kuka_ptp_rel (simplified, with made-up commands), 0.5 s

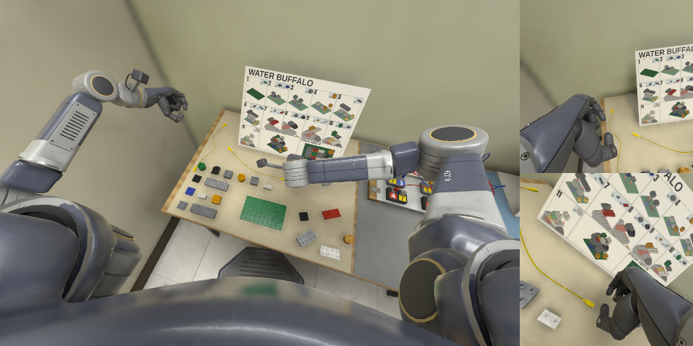R joints 24 75 -119 102 29 -76 111, 454 -73 53, 0 0 -100, 98 -20 0, 8, tips 17 30 106, 18 63 108, 6 43 74, -10 40 66, -21 39 60. L joints 71 71 -77 83 91 -58 14, 556 307 228, 0 -50 -86, -100 0 0, 13, tips 17 -27 106, 17 -67 107, 6 -43 75, -10 -40 66, -21 -39 59. Torso joints 588. Base. Camera 100 8 670, 49 5 -87, 9 -100 0

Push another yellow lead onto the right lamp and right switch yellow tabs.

R: PTP_REL {A1 -3.70, A2 -4.38, A3 -0.50, A4 -6.01, A5 -2.64, A6 1.06, A7 1.88}
R: GRIP(8.4)
L: GRIP(12.9)
